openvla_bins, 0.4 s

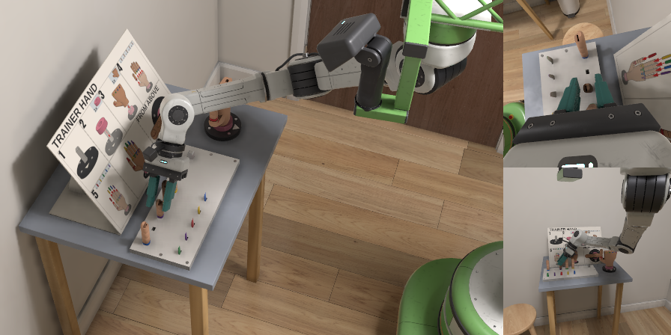R -220 85 1986, -21 95 22, -95 -26 19, 30. Base. Camera 1641, 3 -65 -76

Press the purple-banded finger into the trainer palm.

128 128 128 128 128 128 22 128 128 128
